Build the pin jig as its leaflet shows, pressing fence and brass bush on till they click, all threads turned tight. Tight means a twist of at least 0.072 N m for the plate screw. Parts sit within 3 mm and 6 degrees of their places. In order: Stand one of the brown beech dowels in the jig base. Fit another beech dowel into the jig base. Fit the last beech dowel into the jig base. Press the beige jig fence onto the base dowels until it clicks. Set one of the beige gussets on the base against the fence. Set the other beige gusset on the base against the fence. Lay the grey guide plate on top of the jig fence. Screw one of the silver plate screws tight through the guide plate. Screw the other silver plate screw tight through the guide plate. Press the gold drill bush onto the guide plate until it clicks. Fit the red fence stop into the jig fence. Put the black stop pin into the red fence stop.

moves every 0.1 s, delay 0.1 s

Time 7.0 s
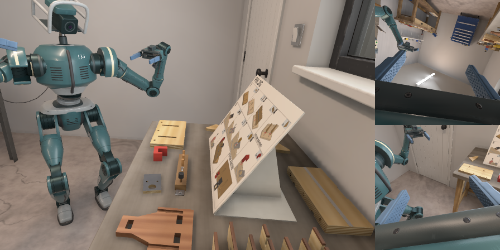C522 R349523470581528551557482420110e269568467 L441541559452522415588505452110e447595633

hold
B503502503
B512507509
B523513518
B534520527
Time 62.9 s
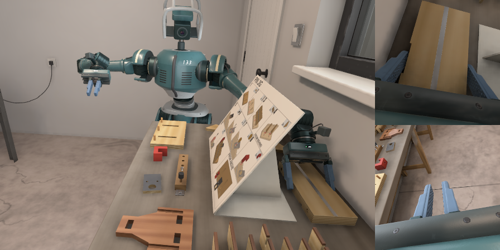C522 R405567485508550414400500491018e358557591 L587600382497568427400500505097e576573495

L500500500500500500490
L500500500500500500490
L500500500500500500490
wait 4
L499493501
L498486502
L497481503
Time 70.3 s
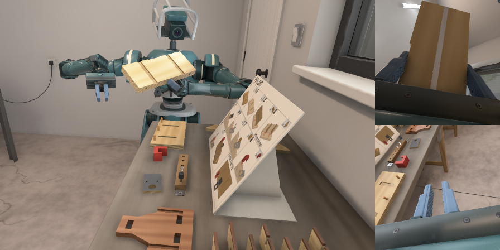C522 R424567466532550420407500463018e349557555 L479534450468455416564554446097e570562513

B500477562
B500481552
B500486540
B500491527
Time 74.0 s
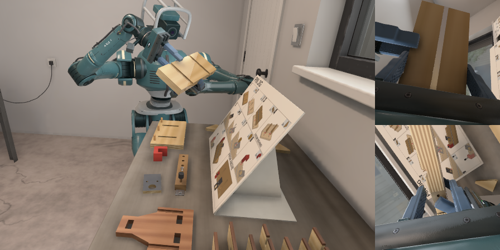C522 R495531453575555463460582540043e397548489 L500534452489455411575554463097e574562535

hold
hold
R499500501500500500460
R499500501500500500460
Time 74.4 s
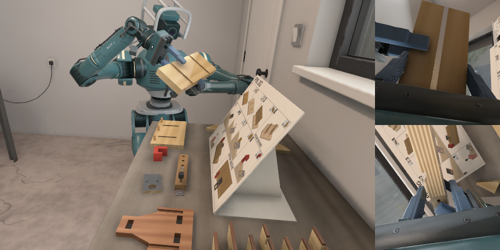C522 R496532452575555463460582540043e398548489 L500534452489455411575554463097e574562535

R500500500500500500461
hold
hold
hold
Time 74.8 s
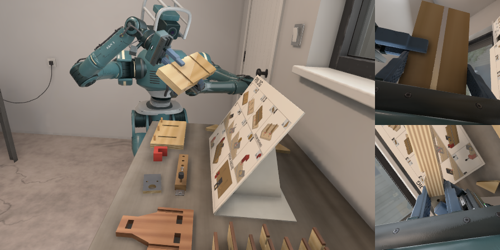C522 R496532452575555463460582540024e398548489 L501534452489455411575554463097e574562535

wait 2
L500500501500500500513
hold
L500499500
hold
L500504505
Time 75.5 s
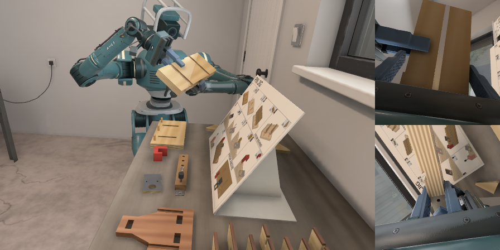C522 R496532452575556463459582541024e398548489 L501534453489455411575554463110e574562535

L501509516
L503514523502500500500
L506517524504499501500
L510522521510497502500
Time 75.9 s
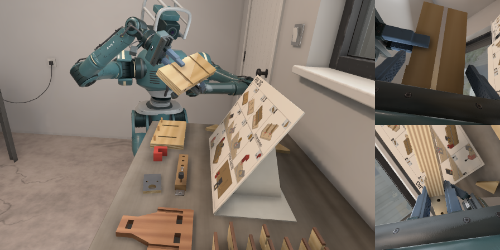C522 R496532452575555463459582540024e398548489 L502538460489457410575555464110e578565539

L516529517520495503500e511497512
L520532516526494505500e512491512
L521534518528493506500e511491511
R497498501501499503500 L520534521529494506500e511491512
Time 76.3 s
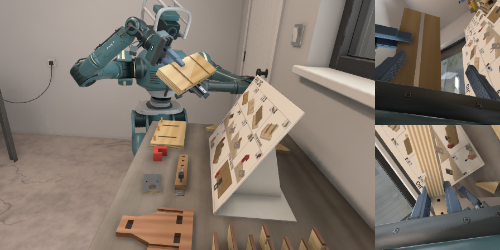C522 R496532452575555463459582540024e398548489 L509551467498486401574566489110e583563545

R492498501504497508500 L518531525529495506500e511489512
R487497502507494514500 L517529527529497507500
R482498502509492520500 L517529528530498507500
R482499503510491523500 L519528528530498506500
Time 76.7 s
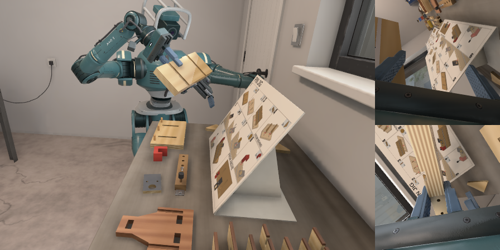C522 R491532453566570473444570543024e403540489 L518564478503529404569569523110e589558551

R484504504511490524500 L520526527529499506500
R488511504511489524500e529475506 L520523522526499505500
R491518505510488524500e529475507 L517518516521500504500
R493524506509487524500e528477509 L511511510513500502500
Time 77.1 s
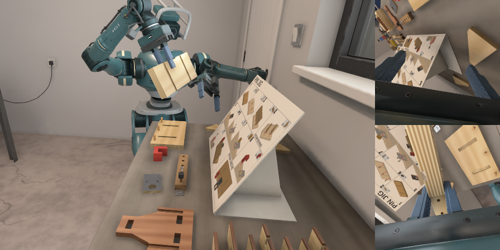C522 R485535455539592497416537541024e416528491 L527574488501565424564558550110e594555559

R495529508508486523500e528483509 L504505504506500501500
R493536511504484520500e514492505
R487543514499482515500e489498500 L500500500
R482545514495484509500e469499498
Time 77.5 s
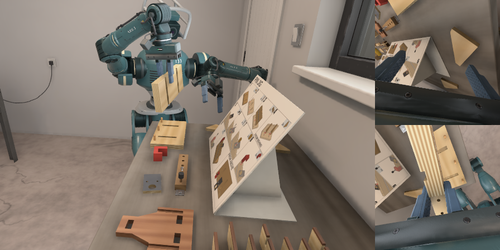C522 R484548458509599510403506525024e423524493 L529576489500571430564554555110e595555560

R480540514492488502500e459503497
R484532511493492499500e464508497
R491525506497496499500e481510497
R497517502e493508498
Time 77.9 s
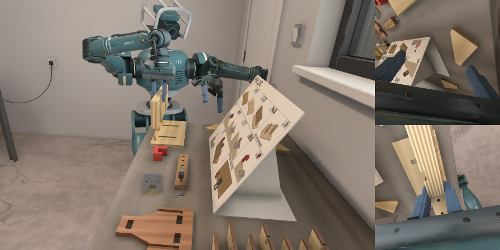C522 R475567464501600500400501505024e406527492 L528576489500571429564554555110e595555560

R500507501
hold
hold
hold
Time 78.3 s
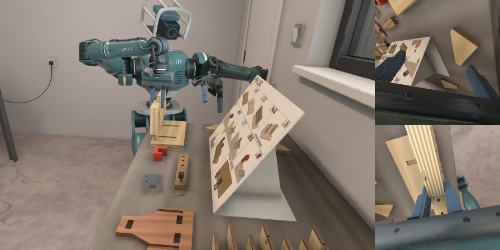C522 R475571464501600500400501504024e406528491 L529576489500571429564554555110e595555560

hold
R499503499500499500500
R498508499499499500500
R499509499
R500506500
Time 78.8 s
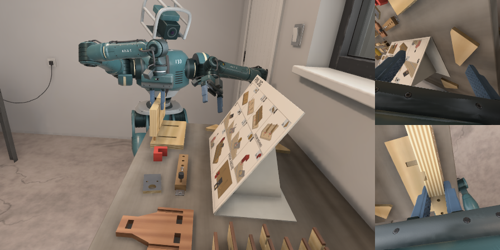C522 R475573464501600499400501504024e405529491 L529576489500571429564554555110e595555560

R500505500
R500505500
hold
hold
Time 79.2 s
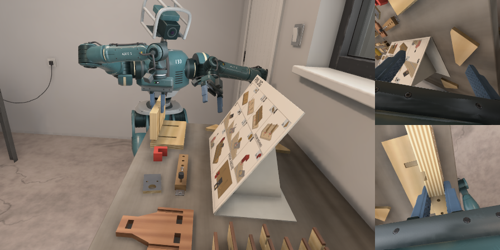C522 R475576464501600500400501504024e405530491 L529576489500571429564554555110e595555560

R500499500
hold
R500500500
R500504500
R500508500
R499510500
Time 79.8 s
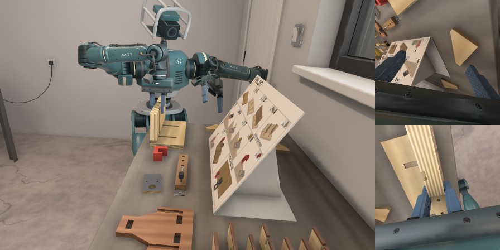C522 R475577464501600499400501504024e405531491 L529576489500571429564554555110e595555560

R498511500499500500500
R498512500499500501500
R498516500499500502500
R498517500
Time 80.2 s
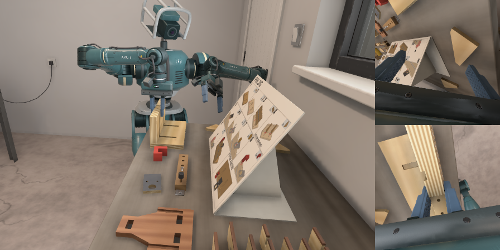C522 R475579464501600498400501504024e404532490 L529576490500571429564554555110e595555560

hold
hold
R498511500501500501500
R499505500e499498501
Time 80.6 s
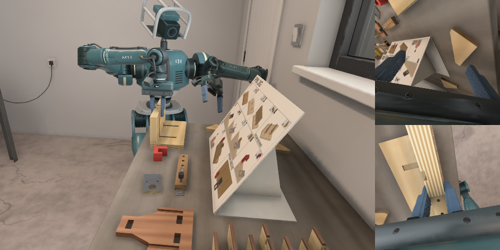C522 R475579464501600496400501504024e404532490 L529576490500571429564554555110e595555560

R499499500501500500500
R499494500
R499493500
R501494500500500499500
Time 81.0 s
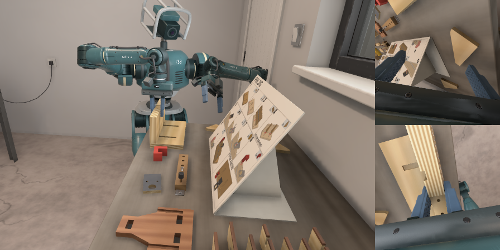C522 R474579464500600497400500504024e404531491 L529576489500571430564554555110e595555560

hold
hold
R500499501
R500503501500500499521
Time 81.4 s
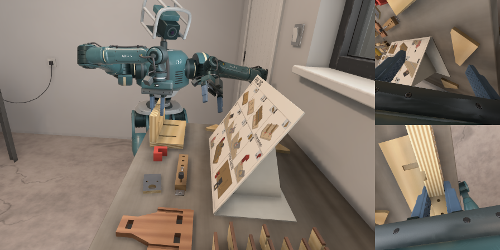C522 R475578464501600496400501504024e404531491 L529576489500571429564554555110e595555560

hold
R500499500501500500500
hold
hold
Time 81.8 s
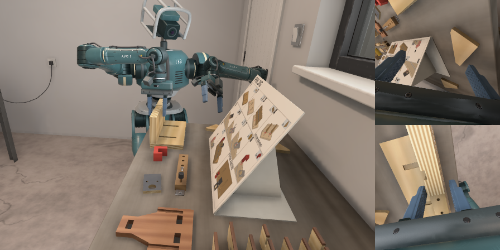C522 R475579464501600497400501504045e404531491 L529576489500571429564554555110e595555560

hold
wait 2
R500501500500500500460
R500501500500500500460
R500500500500500500460
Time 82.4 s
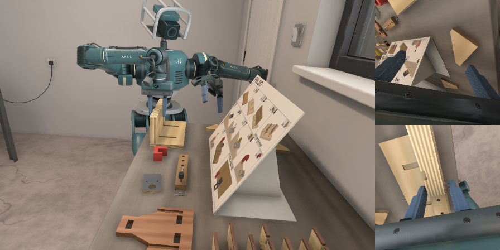C522 R475579464501600497400501504035e404531491 L529576489500571429564554555110e595555560

hold
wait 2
R500503500
R499508500499500501500
R498514500
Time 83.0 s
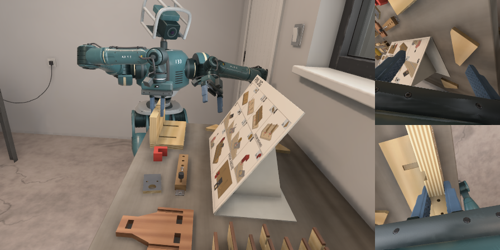C522 R475579464501600497400501504024e404532491 L529576489500571429564554555110e595555560

R497520500498500502500
R496522500
R496521500
hold
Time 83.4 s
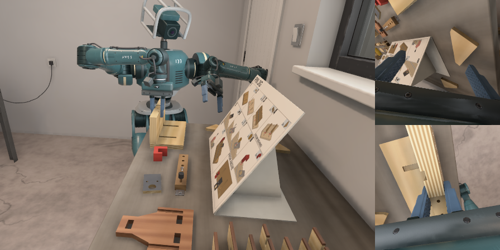C522 R475580464501600494400501503024e403532490 L529576490500571429564554554110e595555560

hold
hold
R497511500
R498505500501500501500
R499499500500500500500
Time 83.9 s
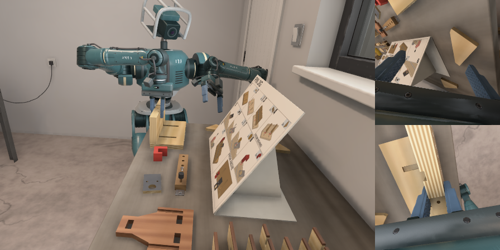C522 R475581464501600493400501503024e403532490 L529576490500571429564554555110e595555560

R499494499
R500492499e500493502
R501493501500500499500
hold
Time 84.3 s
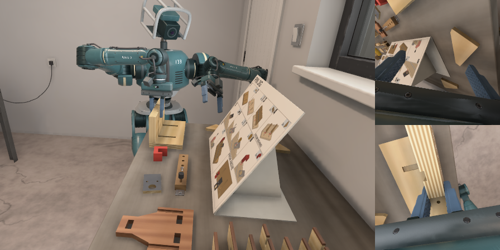C522 R475579463500600493400500503024e403531491 L529576489500571429564554555110e595555560

hold
hold
hold
R500501500
R500504500500500499521
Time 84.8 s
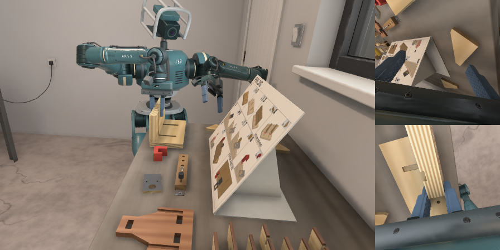C522 R475579464501600493400501503024e403531491 L529576489500571429564554555110e595555560

hold
hold
R500501500
hold
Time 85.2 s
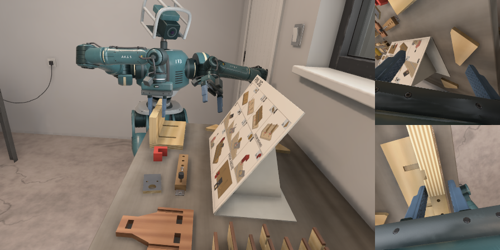C522 R475580464501600493400502503043e403531491 L529576489500571429564554555110e595555560

hold
hold
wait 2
R500489500 L504493506501496495496
R499476500 L506486512502491489489
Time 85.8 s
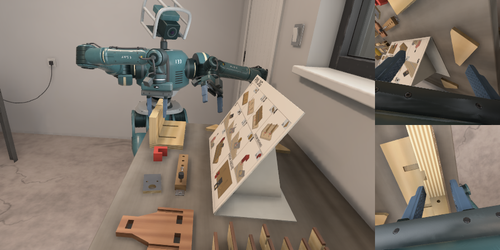C522 R475580463501600493400502503045e403531491 L529576489500571429564554555110e595555560

R495469501498502499500 L500480519504487485500e480468468
R489468500495505498500 L493481521507485482490e470452460
R475467500490509495500 L488500513510488479500e462453458
R463465500485513492500 L488523501512493480500e459467462
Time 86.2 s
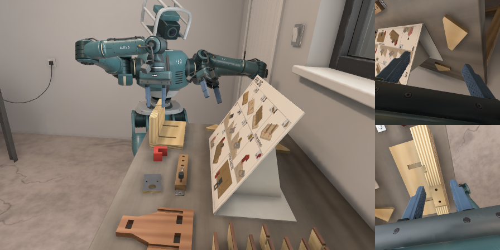C522 R471566464503599487400504509045e396525494 L528569497531572438563533570089e582537544

R455467500483515490500 L498536490513500484500e474479479
R452471501482515489500 L510539485513506490500e490484496
R449478502482515488500 L514533486511508494500e500495502
R446484502483514487500 L511524490508508497500e504504503
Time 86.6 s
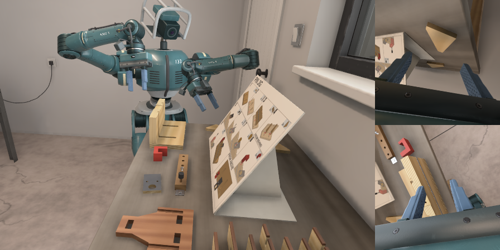C522 R454554464510592463405521525045e378523503 L528583494547572449568508573089e575531539

R447493501485513487500 L505513495505506499500e503506502
R451500502486512487500 L501504498
R460504502489509489500
R471505502492506492500
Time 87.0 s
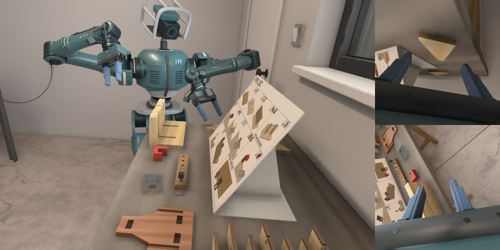C522 R431550466517577439418546534045e354534520 L531590491545575451574500568089e576532540

R486503500496503496500
R496501500
hold
hold
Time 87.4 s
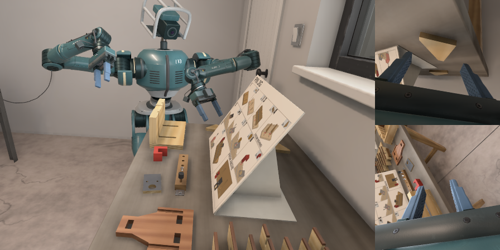C522 R423551467519571432424554535045e347541528 L531590491545575451574500568089e576532540

L499510497500501500500
L498520494
L499523494500501500500
L501520497
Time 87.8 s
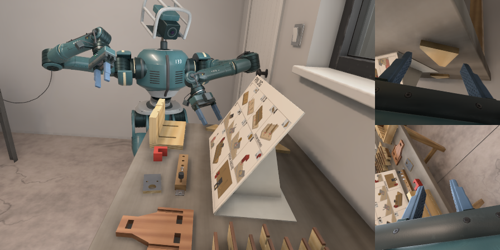C522 R423551467519571432424554535045e347541528 L530595489545575451574500567089e576534539

L502512499
hold
L500500500
L500500500500500500460
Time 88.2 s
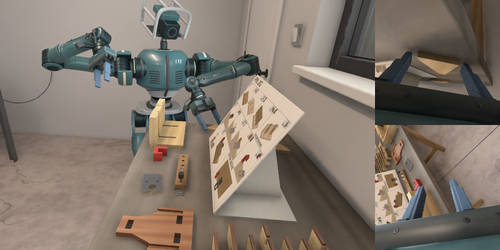C522 R423551467519571432424554535045e347541528 L530600489544575450574500567089e576538538

L500500500500500500460
L500500500500500500460
L500500500500500500460
L500500500500500500490
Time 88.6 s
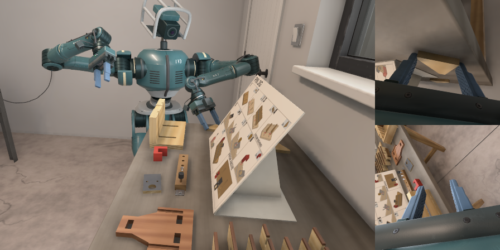C522 R423551467519571432424554535045e347541528 L530600489544575450574500567069e576538538

L500500500500500500490
L500500500500500500490
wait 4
L499487500
L497476501500499501500
L491475503497491506500
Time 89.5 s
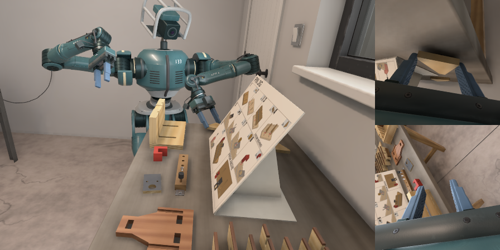C522 R423551467519571432424554535045e347541528 L530596489544575450574500567069e576537538

L484480506494482511500e491491494
L479483507492477514500e484483492
L476484508491475515500e485490490
R500500500 L476485508491475517500
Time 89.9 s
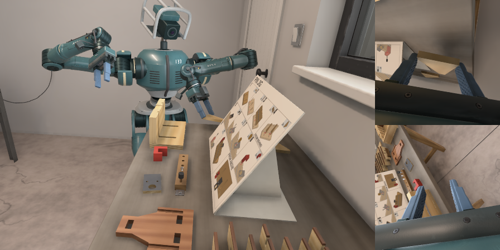C522 R423551467519571432424554535045e347541528 L523587492544579456552518584069e572531537

L477486508490475518500
L478486507489476518500
L479486506489476518500
L483487504490476518500
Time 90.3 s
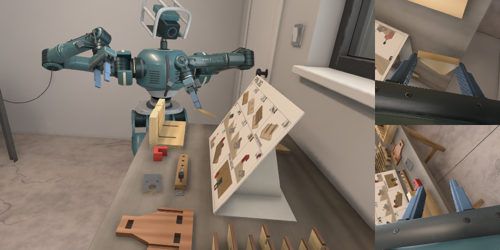C522 R423551467519571432424554535045e347541528 L513581496536585461510538592069e568531533

L487488502491476519500
L491489500491477521500
L494489499491478521500
L496490498491478521500
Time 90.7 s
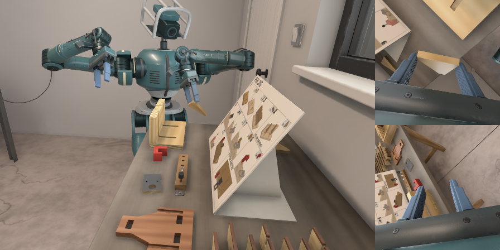C522 R423551467519571432424554535045e347541528 L508575497523589461465545582069e568532533

L498492497492478521500e513504510
L501495497494478522500
L504498497497479523500
L508501496498479524500
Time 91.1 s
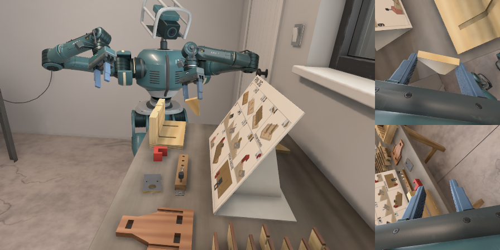C522 R423551467519571432424554535045e347541528 L507572495504591459424529558069e577536539

L511503495499479524500
L512504495499480524500
L512504495500480524500
L512504495501480525500
